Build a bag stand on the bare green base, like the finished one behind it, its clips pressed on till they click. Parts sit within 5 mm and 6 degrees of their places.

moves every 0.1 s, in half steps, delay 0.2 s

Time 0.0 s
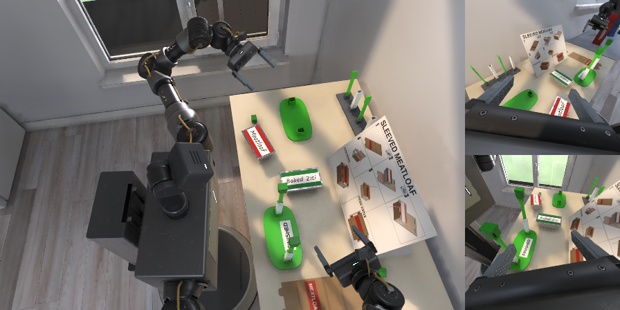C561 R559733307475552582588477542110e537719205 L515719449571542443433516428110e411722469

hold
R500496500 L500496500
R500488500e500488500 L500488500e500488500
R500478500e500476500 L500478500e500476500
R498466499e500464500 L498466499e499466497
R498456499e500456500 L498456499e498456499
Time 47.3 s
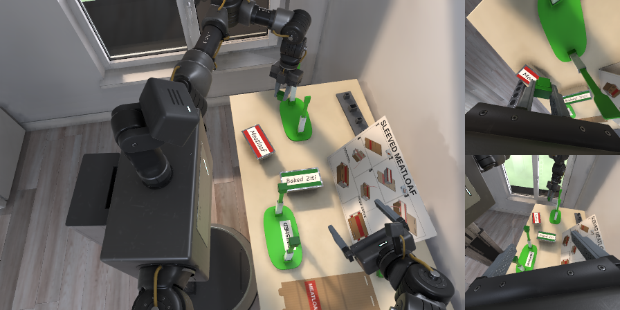C561 R559683307475552582588477542110e537668205 L534742451487596475589500454028e484663476

L539454564502458501500e509468492
L539456564500458500500e514468490
L539458566500460500500e519468488
L539462566502460501500e524470485
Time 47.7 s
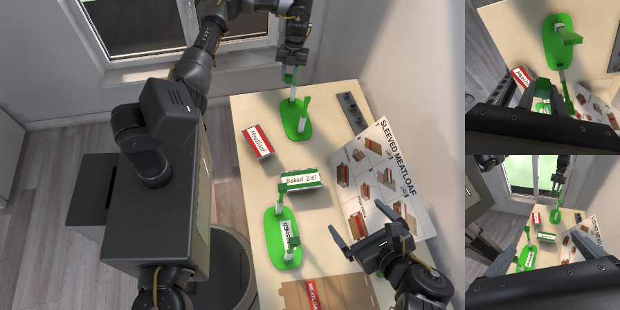C561 R560683307475552582588477542110e537668205 L540733463494596473598500478028e485656474

L538464568502458501500e531476483
L535478559502464501500e531486483
L526498543500474500500e523500489
L515510524500484500500e510504495
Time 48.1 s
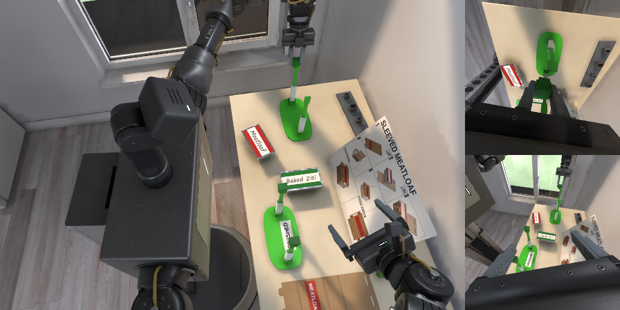C561 R559683307475552582588477542110e537668205 L548726476501596472600500506028e491651471

hold
hold
L498500499
hold
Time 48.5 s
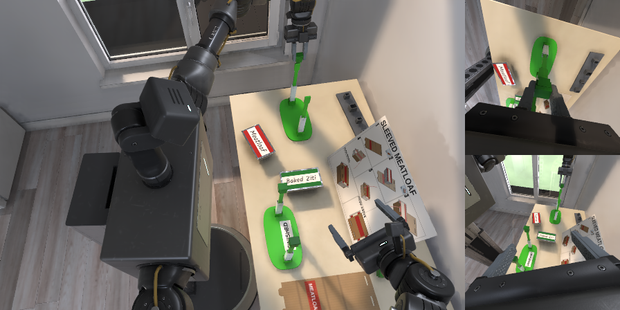C561 R560683307475552582588477542110e537668205 L550728479503596472599500513028e493651470

hold
R500500500 L499510497502502501500
L497518497
L497524497
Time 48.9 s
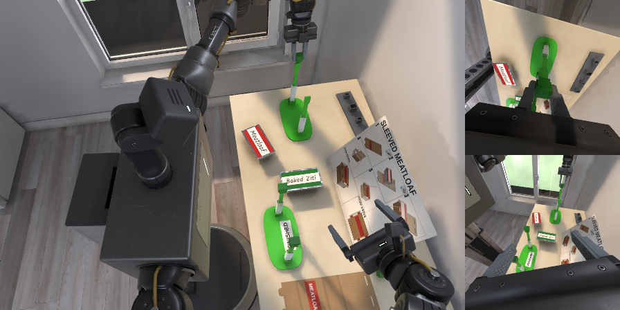C561 R560683307475552582588477542110e537668205 L550728479503596473599500512028e493652470

L498526499501500498500
L500530500
L500532500
L502532501
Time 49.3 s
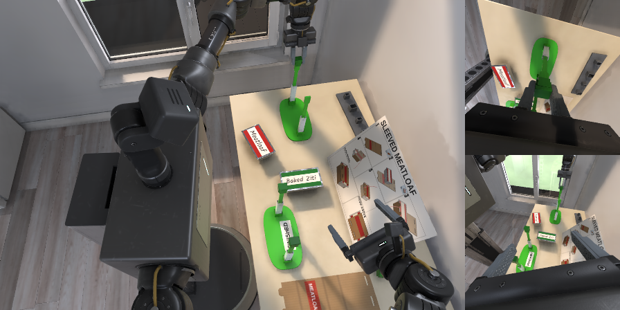C561 R559683307475552582588477542110e537668205 L549735478503596473599500512028e492654471

L501530503
L499530504
L498536506
L499536508
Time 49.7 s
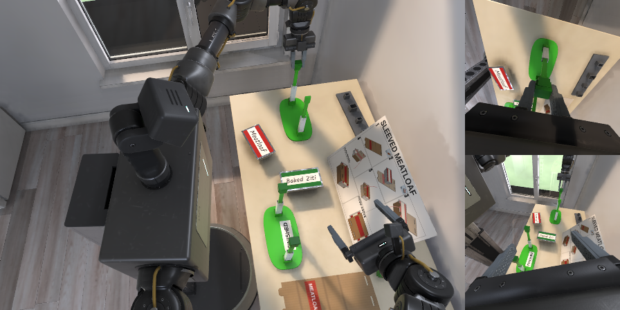C561 R559683306475552582588477542110e537668205 L549737478504596473599499512028e493656471

L501532509
L499514508
L498496506
L497490503
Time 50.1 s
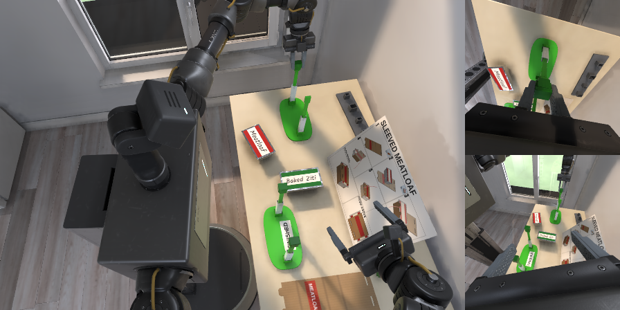C561 R559683307475552582588477542110e537668205 L549737478504596473599499512029e493657471

L498486499
L499488497
hold
hold
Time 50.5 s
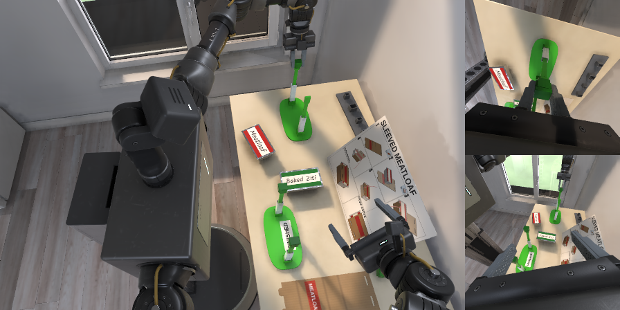C561 R559683307475552582588477542110e537668205 L549736478504596473599500512028e492656472

hold
hold
hold
hold
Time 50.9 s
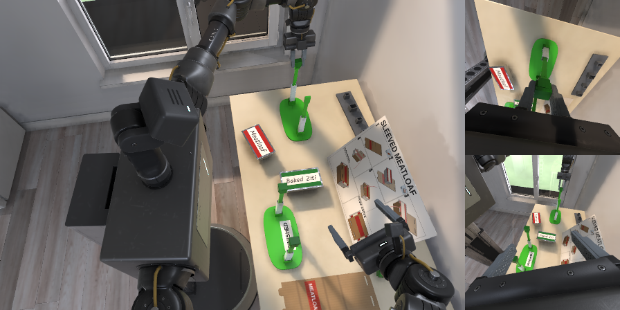C561 R560683308475552582588477542110e537668205 L549736479503596473599500512028e492656472

L498504499
L498510499
L500510500
hold
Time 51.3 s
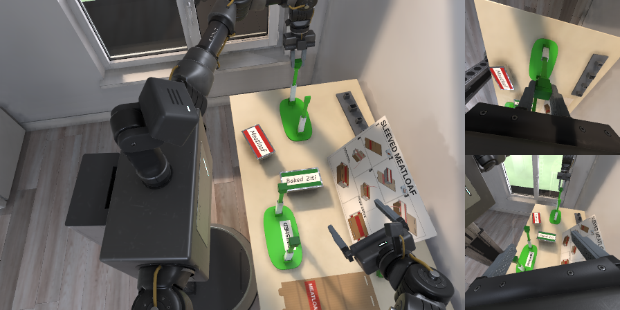C561 R559683307475552582588477542110e537668205 L549736478503596473599500512028e492656472

hold
hold
R509518492497504501460 L498500499500500500518
R519540488497508503460 L500498500
R534570480494512504460 L499484504
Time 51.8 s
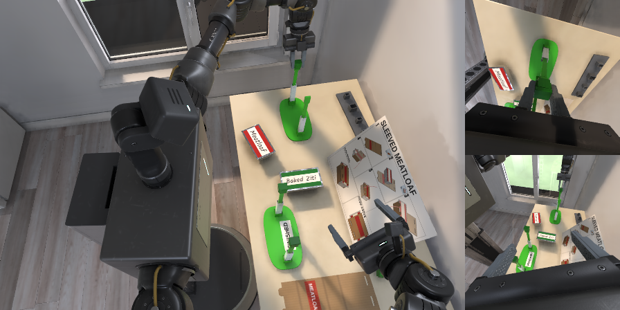C561 R560684307476553581588477541110e537669205 L549737478503596473599500512028e492656472

R545590475492516504500 L500466506502502501500
R550602471492520506460 L501456511510506497500
R552604471492520506467 L501454511518514496500
R551604469490520505500 L501460511525520494500
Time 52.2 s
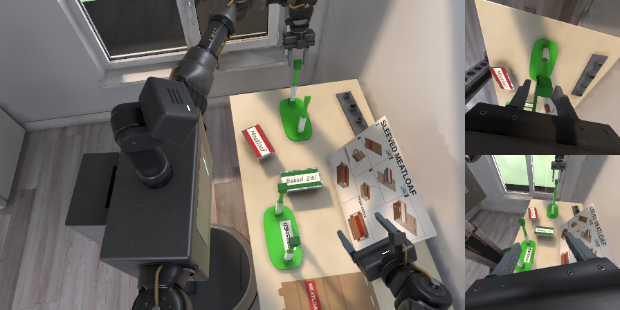C561 R567698303481555581592481534073e536675203 L549733480503596474599500511046e492654471

R552604471490520505500 L504466512530522493500e478472501
R552604471490522505500 L510474514530522491500e480478502
R552606471490522505500 L515476512530524491500
R553606470490522505500 L522486510530524491500
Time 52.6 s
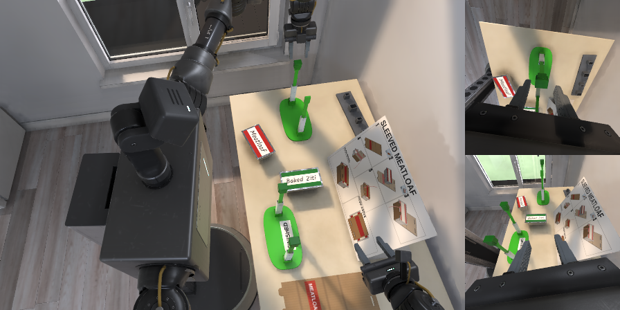C561 R578721297491560579597488521047e535683203 L550725482506600493600493496046e488649472

R553606470492520506500 L526492511532524492500
R552606471492520506500 L523498520532524492500
R550606471490520505500 L516500529530522491500
R550604471490520505500 L507502534530522491500
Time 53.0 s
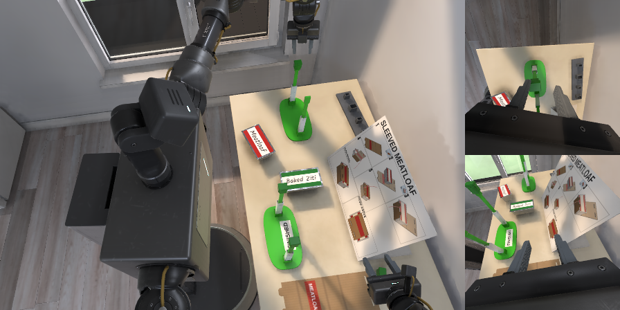C561 R588740292498564577599492509047e536691206 L554723484511599511597491479046e487648472

R551604473490520505500 L500500536530524491500e473526516
R551606475490522505500 L498500535530524491500e466538520
R550608479490522505500 L498498537532524492500e466544520
R546604490492520506500 L498498535532522492500e460540518
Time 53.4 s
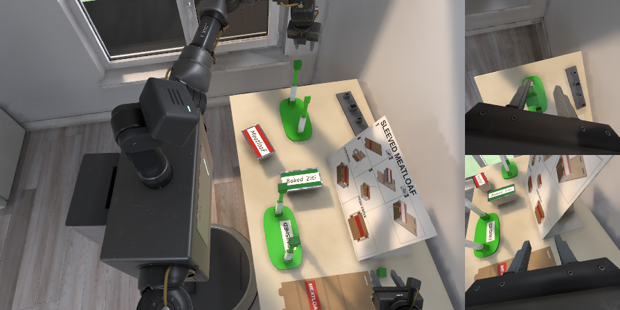C561 R598761286505569572600496496047e538698214 L555723491520594529592492462046e482652474

R542592502492518506500 L497496533530522491500e458542517
R528570512492512504500 L496496530529522491500
R515544518496508501500 L495496528526520492500
R506520515 L496498518516512495500
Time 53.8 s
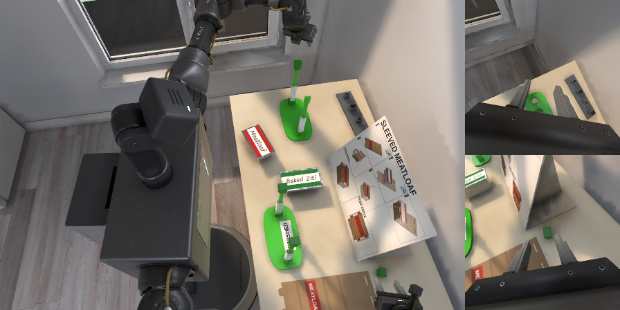C561 R606781284511573567599500484047e541705228 L555722498531584544585497447046e474661478

L498498506
hold
hold
hold
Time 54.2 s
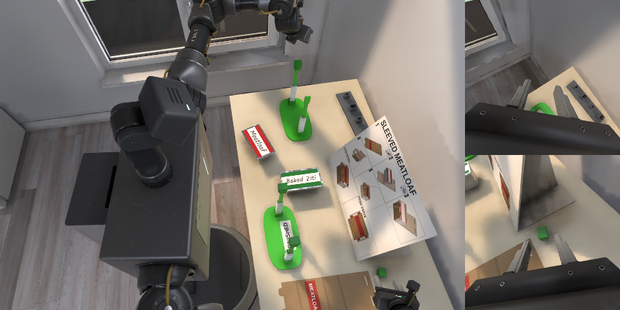C561 R607785287512574566598500482047e542706230 L554722501536579549580500440046e471663479

R502510511
R504522520
R507538534
R510544537
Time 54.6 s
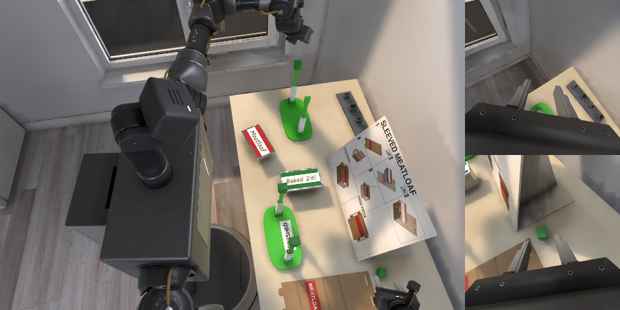C561 R608786287512574566598500482047e542707234 L554722501536579549580500441046e471663479

R507540534
R505526523
R503512510
hold
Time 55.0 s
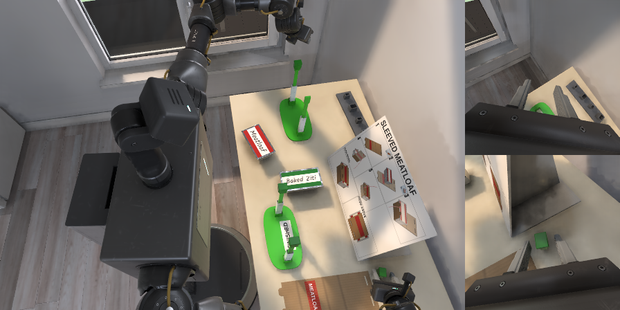C561 R609794294512574566598500482047e543711248 L555722501536579549580500441046e471663479

hold
hold
hold
R500500500500500500460
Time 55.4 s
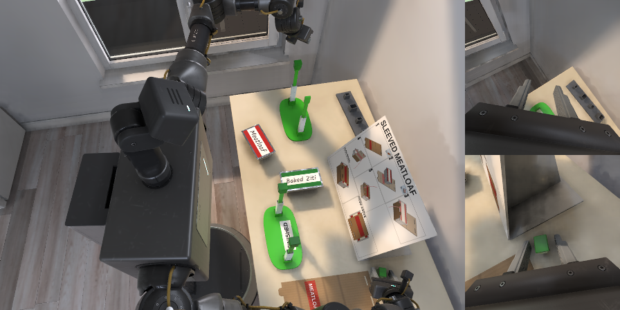C561 R609795295512574566598500482047e543711250 L554722501536579549580500441046e471663479

R500500500500500500460
R500500500500500500460
hold
R500498500500500500468
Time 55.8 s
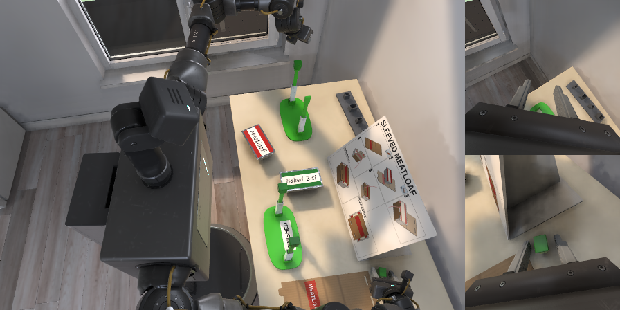C561 R610795295512574566598500482032e543711250 L554722501536579549580500441046e471663479

hold
R500488500
R500470500
R501438498
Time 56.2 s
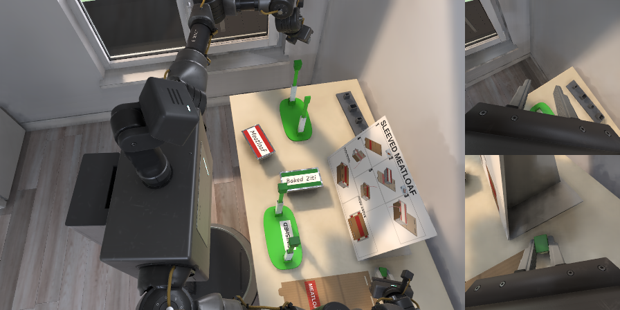C561 R610794295512574566598500482023e543711249 L554722501536579549580500441046e471663479

R498406495
R498392493500504500500
R499398496500510500500
R501420498500520500500
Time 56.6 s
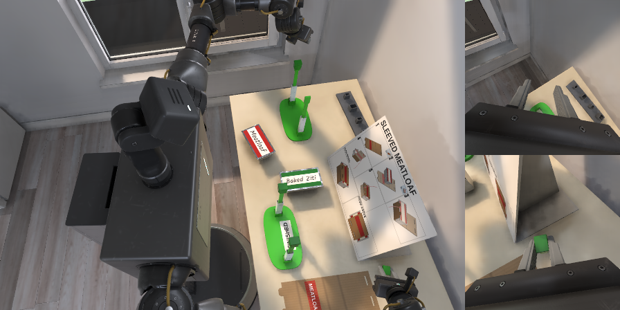C561 R610781295513574566598499481023e543704233 L555722501536579549580500441046e471663479

R505442498502532501500
R506458496502540501500e477502443
R506462494502542501500e480504455
R504462493500542500500
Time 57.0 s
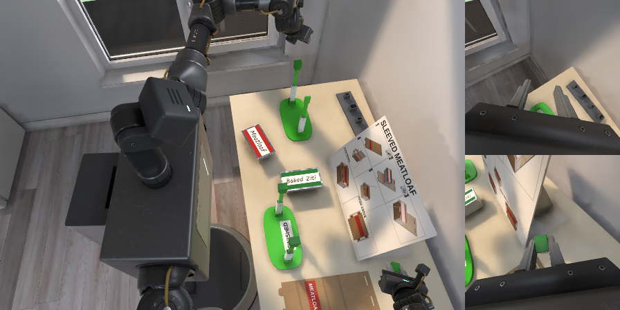C561 R610767294524574562594500465023e540702220 L554722501536579549580500441046e471663479

R504462493500542500500
R504464495500540500500
R506462496500542500500
R504462495500542500500
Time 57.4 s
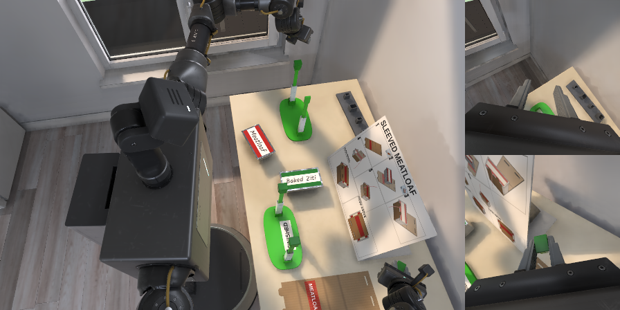C561 R611758292542574552577500437023e537702214 L554722501536579549580500441046e471663479

R504462493500542500500
R503462492500542500500
R503462492500542500500
R503464492500542500500
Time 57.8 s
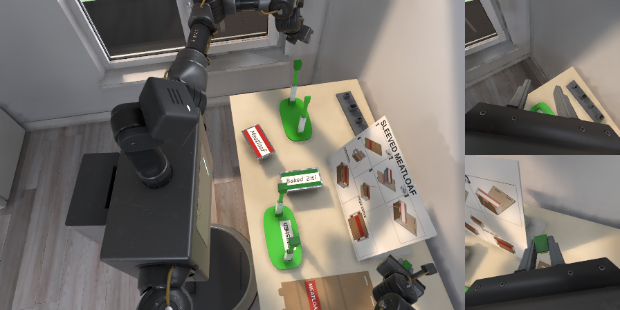C561 R612751291556574537556500417023e537701214 L554722501536579549580500441046e471663479

R503464492500542500500
R500462494500542500500
R498462493499542502500
R498462495499542502500e532460555
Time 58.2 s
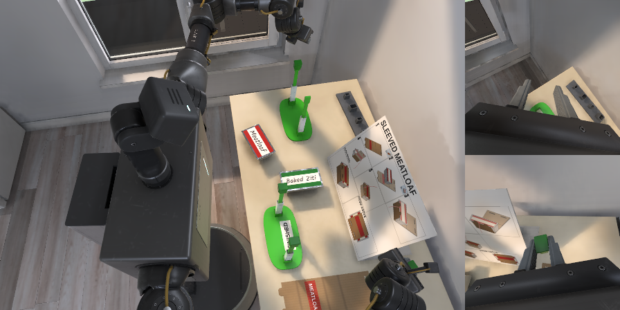C561 R613744290564574523533501406022e541698219 L554722501536579549580500441046e471663479

R498464495497542501500e536440557
R495464496497542501500e535420563
R493464496499542502500e533388564
R491464495499544502500e529360576
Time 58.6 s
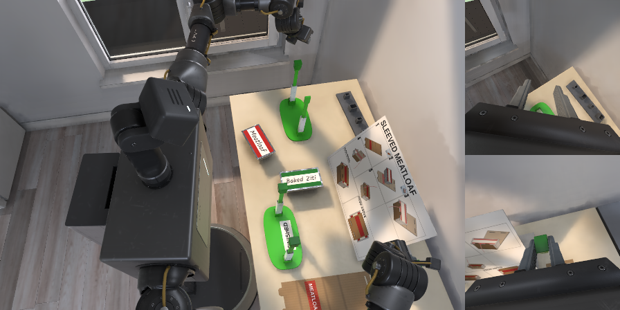C561 R612737289567574504505501400022e547687230 L554722501536579549580500441046e471663479

R488464492497544503500e516356584
R487460494499544502500e505366590
R485466495499544502500e495392594
R485464495499544502500e488408595
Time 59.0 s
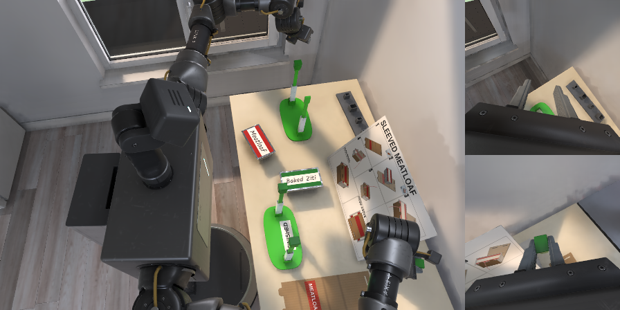C561 R610729288565574482473500404023e550661245 L554722501536579549581500441046e471663479

R482464498499544502500e482422595
R479464499499544502500e478434594
R476466502500544500500e474446593
R475470504500542500500e473456586
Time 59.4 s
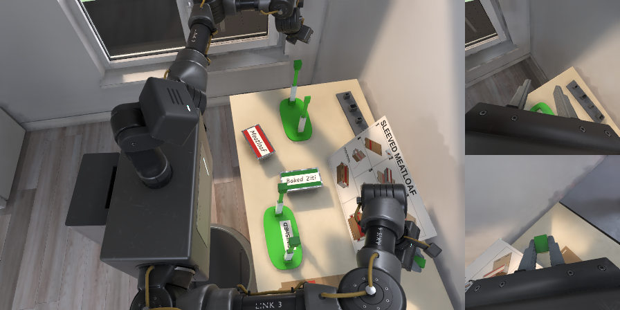C561 R607722287556574464445500416022e547645263 L555722501536579549580500441046e471664479

R475476506500538500500e473468578
R481480506499528502500e480480559
R489492502499514502500e489492532
Re497498509
